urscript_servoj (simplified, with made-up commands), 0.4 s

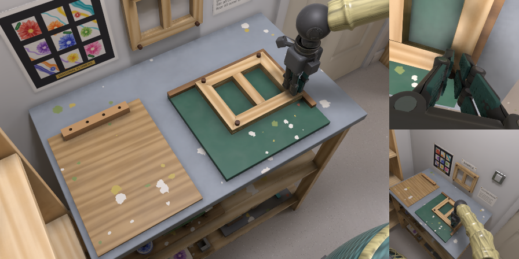R joints 161 48 12 125 -61 -60 49, 565 -365 69, 0 0 -100, -18 -98 0, 12. Torso joints 480. Base. Camera 232 304 890, 41 -36 -84, -66 -75 0
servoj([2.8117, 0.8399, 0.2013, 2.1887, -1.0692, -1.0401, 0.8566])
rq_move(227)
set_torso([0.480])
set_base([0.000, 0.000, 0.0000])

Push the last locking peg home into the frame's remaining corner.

servoj([2.7890, 0.8351, 0.1908, 2.1955, -1.0918, -1.0072, 0.8680])
rq_move(254)
set_base([0.000, 0.000, -0.0002])
